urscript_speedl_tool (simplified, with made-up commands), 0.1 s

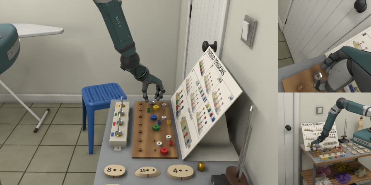R 58 574 1037, 0 100 0, 88 0 47, 34, tips 15 22 124, 22 71 125, 4 71 125. Camera 615, 0 46 89, 100 0 0

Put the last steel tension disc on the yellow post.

speedl(in_tool([0.001, 0.004, 0.046, 0.00, 0.00, 0.00]), a=5)
rq_move(164)
set_thumb([0.000, 0.000, 0.000])
set_index([0.000, 0.000, 0.000])
set_middle([0.000, 0.000, 0.000])
